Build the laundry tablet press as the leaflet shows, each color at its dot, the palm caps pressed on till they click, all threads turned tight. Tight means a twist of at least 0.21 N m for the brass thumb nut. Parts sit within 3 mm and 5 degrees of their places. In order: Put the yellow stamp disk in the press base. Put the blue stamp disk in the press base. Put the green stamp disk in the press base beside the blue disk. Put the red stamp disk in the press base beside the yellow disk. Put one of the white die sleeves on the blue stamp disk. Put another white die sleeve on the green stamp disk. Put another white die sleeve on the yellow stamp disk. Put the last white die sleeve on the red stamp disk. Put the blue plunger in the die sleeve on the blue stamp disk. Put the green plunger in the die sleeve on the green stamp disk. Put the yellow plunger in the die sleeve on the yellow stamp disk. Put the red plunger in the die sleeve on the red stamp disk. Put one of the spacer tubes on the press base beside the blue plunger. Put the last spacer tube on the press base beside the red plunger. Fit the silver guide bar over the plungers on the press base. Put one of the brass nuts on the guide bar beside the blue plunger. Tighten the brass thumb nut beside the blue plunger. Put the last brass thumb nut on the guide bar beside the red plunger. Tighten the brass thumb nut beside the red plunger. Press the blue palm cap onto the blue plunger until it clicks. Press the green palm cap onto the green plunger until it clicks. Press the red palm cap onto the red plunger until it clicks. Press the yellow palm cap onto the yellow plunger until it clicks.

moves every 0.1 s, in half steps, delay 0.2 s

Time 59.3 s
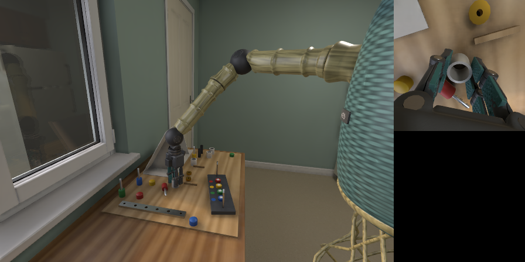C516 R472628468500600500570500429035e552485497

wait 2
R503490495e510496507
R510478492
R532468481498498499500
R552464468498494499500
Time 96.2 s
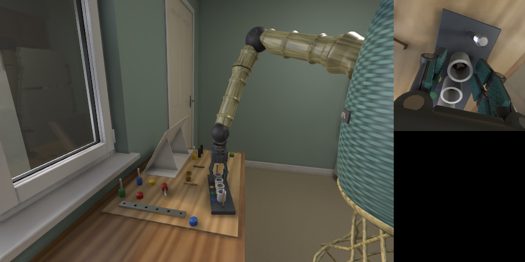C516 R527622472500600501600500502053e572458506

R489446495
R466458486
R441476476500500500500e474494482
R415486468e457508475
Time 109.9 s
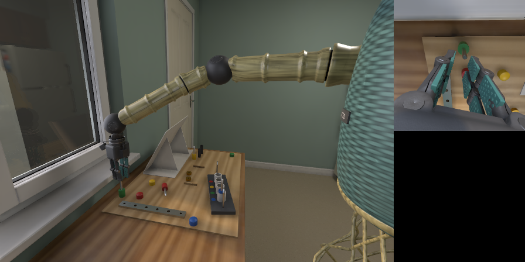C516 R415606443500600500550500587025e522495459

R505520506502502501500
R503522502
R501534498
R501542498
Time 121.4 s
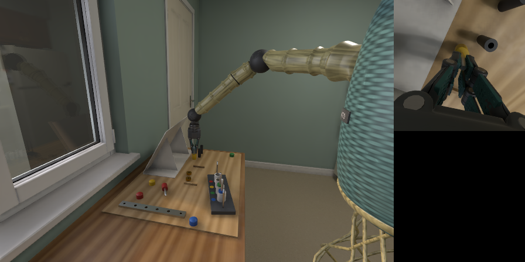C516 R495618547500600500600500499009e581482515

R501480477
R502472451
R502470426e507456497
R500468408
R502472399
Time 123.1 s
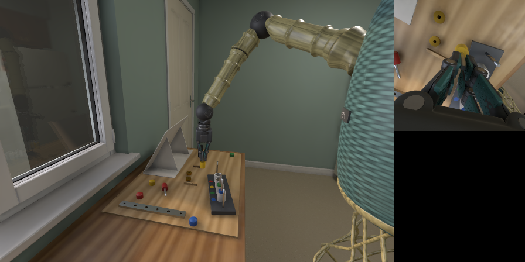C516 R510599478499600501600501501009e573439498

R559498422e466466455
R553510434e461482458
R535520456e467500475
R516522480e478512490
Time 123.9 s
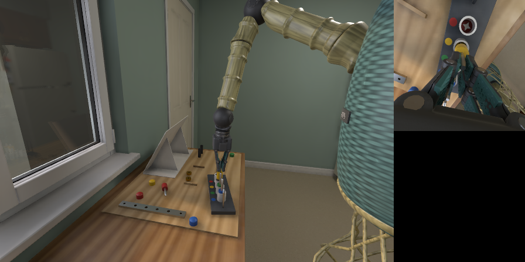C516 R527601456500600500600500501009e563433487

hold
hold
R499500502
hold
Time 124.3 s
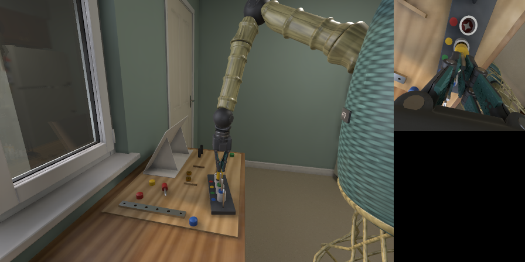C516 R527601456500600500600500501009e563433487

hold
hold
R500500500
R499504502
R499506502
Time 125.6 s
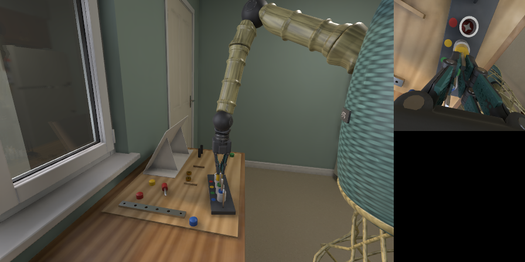C516 R526605457500600500600500501009e560437487

R500508500
R500508500
R500510500
R500510500
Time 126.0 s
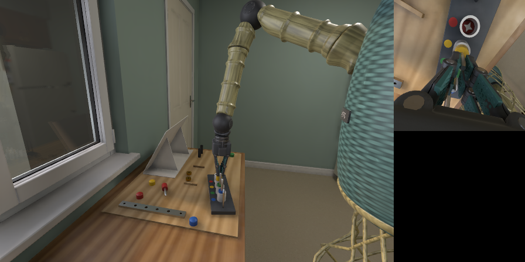C516 R526608457500600500600500501009e559438487

R498510499
R498508499
hold
hold
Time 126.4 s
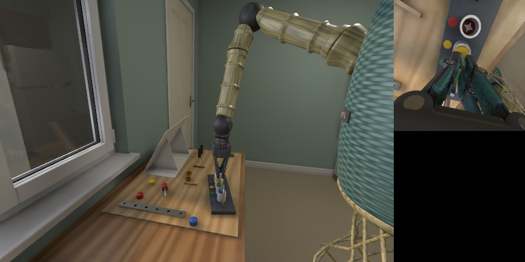C516 R526610457500600500600500501009e557440487

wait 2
R501498498
hold
R501500498
R501500498
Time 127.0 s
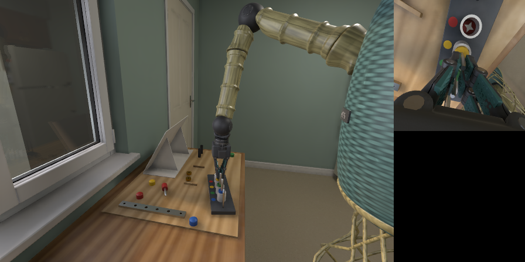C516 R526610456499600500600501501009e557440487

hold
hold
R500500500499500497516
Re504502505
R501500498500500500500
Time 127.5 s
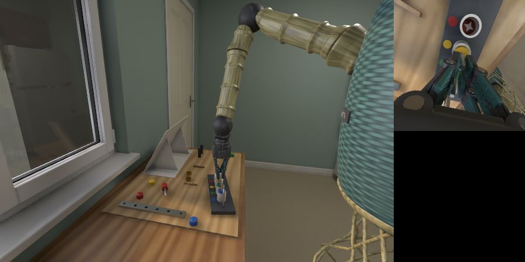C516 R527610456500600500600500501009e557440487

hold
R500492500
R498480499
R499460497
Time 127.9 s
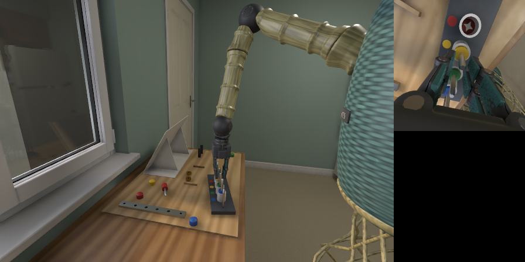C516 R527610456500600500600500501025e558440488

R498442499502500501500
R491442499506498502500
R477460499512496501500e492462465
R451480500523494501500e453478438
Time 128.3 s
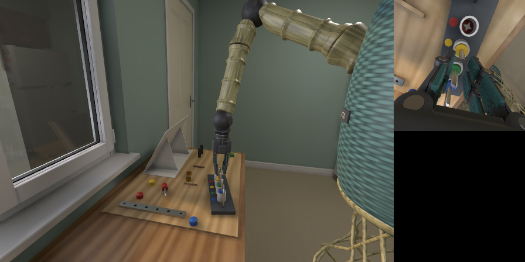C516 R526601456499600501600501501025e562431485

R424496501537494503500e415492408
R407506501545492505500e396508387
R398510500550488505500e390524373
R393510499551488506518e395534367
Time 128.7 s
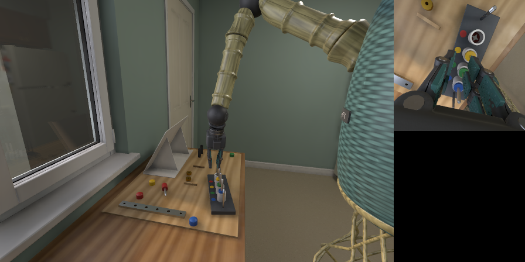C516 R514597457497598521600502506025e547429468

R391512500551488506500e400548363
R391516500551488506500e409560364
R393518499553488507500e417576367
R397526497548488509500e430586386
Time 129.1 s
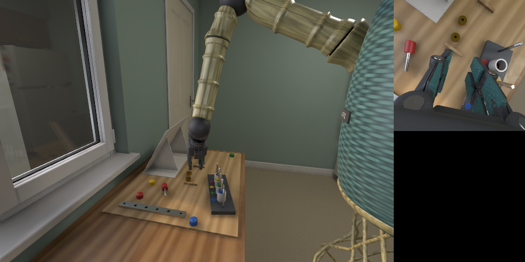C516 R491599457491583554599501515043e526438440

R400536497534490507500e447592422
R412548498521494505500e466596486
R430562500511498502500e478596519
R453564504e484582513
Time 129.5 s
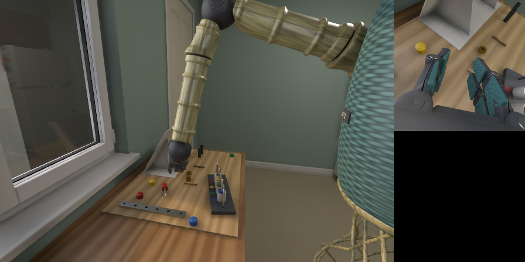C516 R469606457483564575597500522043e514457425

R477550501e489556502
R494528498e494530501
R500512500
hold
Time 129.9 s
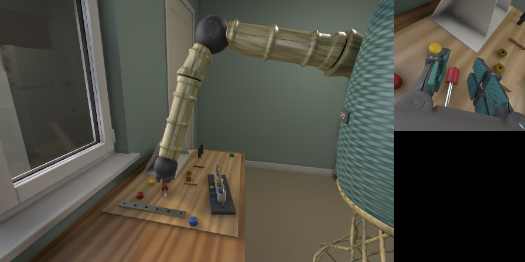C516 R461617457483561577597499522043e512470427

hold
hold
R499504497
R498512496
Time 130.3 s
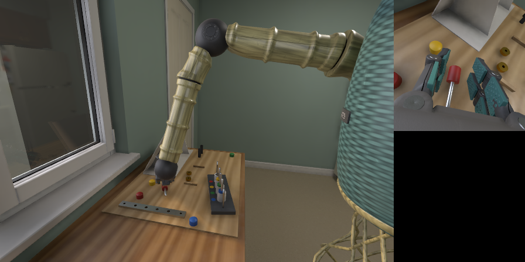C516 R461618457482562577597500523043e512470427

R498516499500498500500
R500520500
R500530500
R501538498
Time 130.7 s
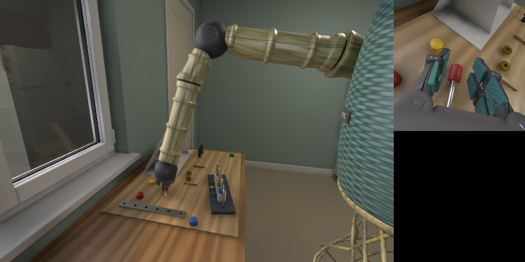C516 R460621457482561577597500523043e511473426

R500532500e496534502
R500522500
R500508500
hold
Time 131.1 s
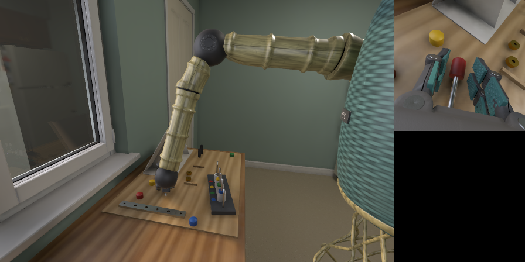C516 R460628457482561577597500523043e510480426

hold
R500500500500500500460
R500500500500500500460
R500500500500500500461
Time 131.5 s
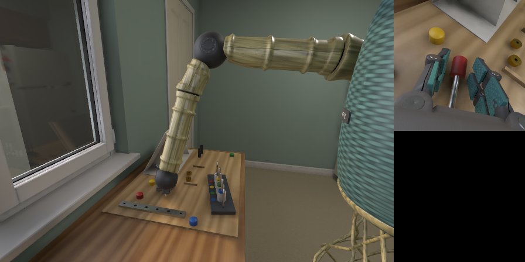C516 R460628457482561577597500523043e510480426

hold
hold
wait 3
R500488500
R500472500
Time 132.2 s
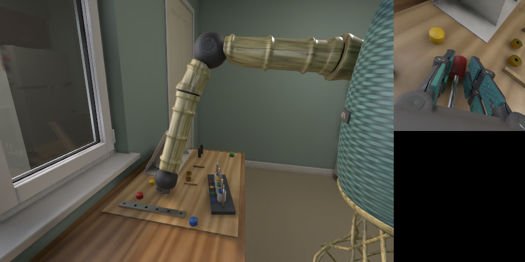C516 R460628457482561577597500523027e510480426

R500450500
R503438499497502501500e511442512
R508452503483506500500
R514474507467510499500
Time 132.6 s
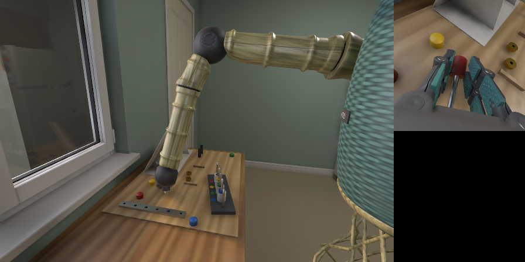C516 R460621457481562576597500524027e512471427

R518492510448514501500
R519502508438516501500
R517504507436516502500e567474639
R515504506438516501500e574492639
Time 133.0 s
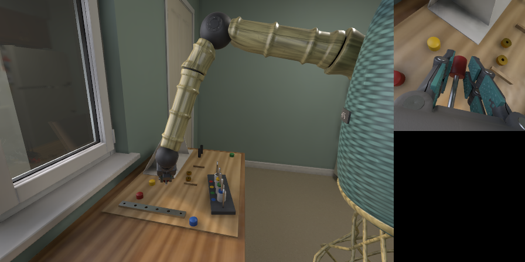C516 R464616458487584553599507513027e521460448

R514504505440516502500e580512641
R514506505443514502500e579522625
R514504505443514502500e580532616
R515504503440516502500e593558625
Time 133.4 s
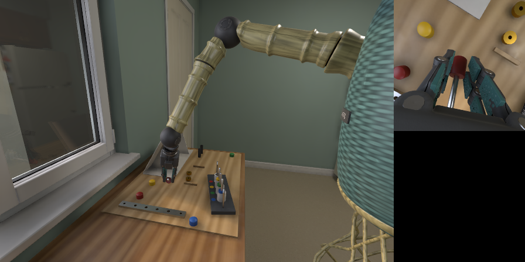C516 R467617459490598520599510499027e536461475

R515504503437516503500e607582630
R517508504433518502500e611606620
R512510501432518504500e611618603
R499512487436516505500e593630576
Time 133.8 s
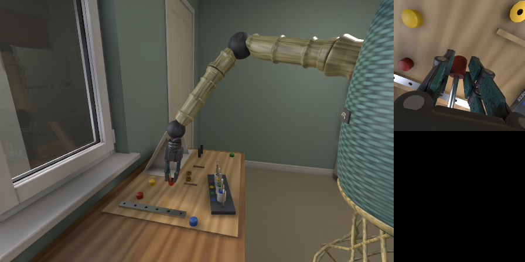C516 R470618459489597478598507484027e557476499

R485514473449514504500e563622543
R471520458470508501500
R465524456
R473528465
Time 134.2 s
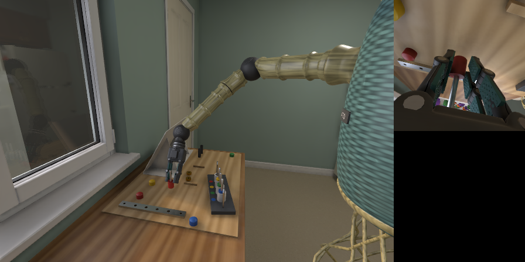C516 R469620456483580443596500472027e568498508

R488524482
hold
R500502500
hold
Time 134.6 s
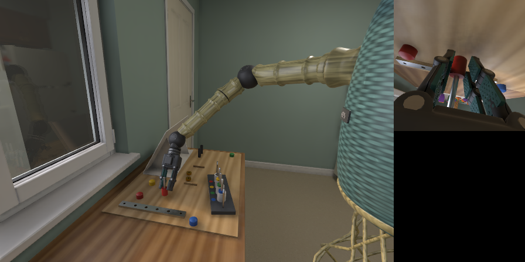C516 R464625449483579441596500472027e564503505

hold
hold
hold
R502504501
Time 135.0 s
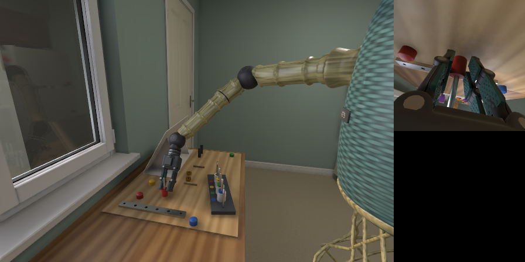C516 R464625449483579441596500472027e564503505

R500508500
R498510499
R501508498
R501508498
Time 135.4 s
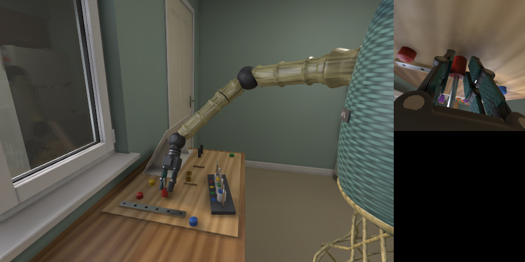C516 R464627450483579441596500472027e564504505

R500506500
R500504500
R500500500
hold
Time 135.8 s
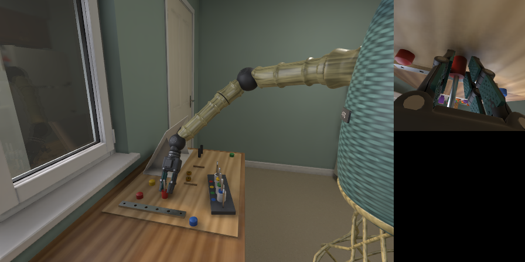C516 R464628450483579441596500472027e564505505

hold
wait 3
R500500500500500500518
hold
R498498499
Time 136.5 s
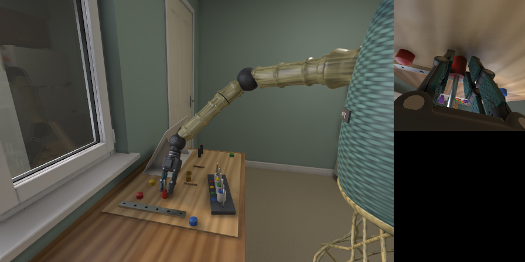C516 R464628450483579441596500472028e564505505

hold
hold
hold
hold
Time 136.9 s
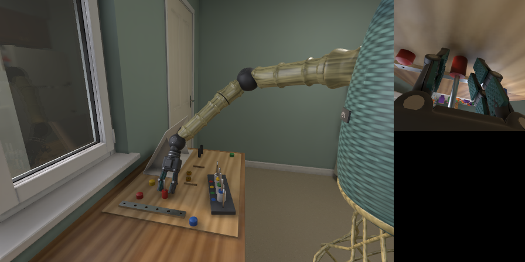C516 R464628450483579441596500472045e564505505

hold
R502486504
R504470508503500499500
R506446516508500498500
R509428523518498495500
R508418527535494492500e484384489
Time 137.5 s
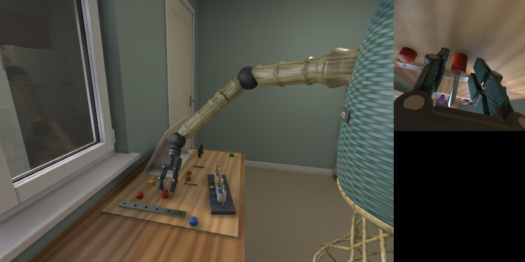C516 R464624451483580442596500472045e564498506

R505422521550490488481e466378469
R499440494553490486500e436372434
R491458464551492486500e411384404
R483478440551492486500e402416389
